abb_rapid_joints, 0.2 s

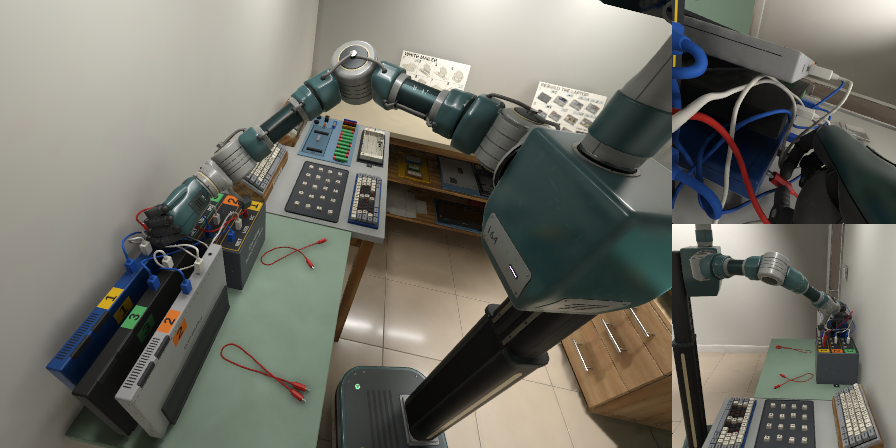R joints 95 40 -129 77 47 20 -28, 722 -117 231, 89 16 -42, -19 98 -3, 1, tips 17 34 107, 20 55 108, 7 45 63, -10 43 56, -22 42 51. Torso joints 793. Base. Camera 440 329 716, -14 -72 -68, -99 4 16
MoveAbsJ [95.1,39.6,-129.1,76.9,47.3,20.5,-28.1], vmax, fine, tool0;
g_MoveTo 1.2;
Set_thumb [17.1,33.9,106.9];
Set_index [19.7,55.4,108.3];
Set_middle [6.7,44.8,63.2];
Set_ring [-9.9,43.1,56.1];
Set_little [-21.9,41.7,51.4];
Set_torso [793.4];
Set_base [0.0,0.0,0.0];

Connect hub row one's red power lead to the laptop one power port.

MoveAbsJ [94.5,39.8,-128.4,77.0,47.4,20.1,-28.8], vmax, fine, tool0;
g_MoveTo 0.0;
Set_thumb [18.3,42.3,102.7];
Set_index [20.5,47.8,103.9];
Set_middle [6.6,44.9,63.7];
Set_ring [-10.0,43.3,55.7];
Set_little [-21.6,41.7,51.4];
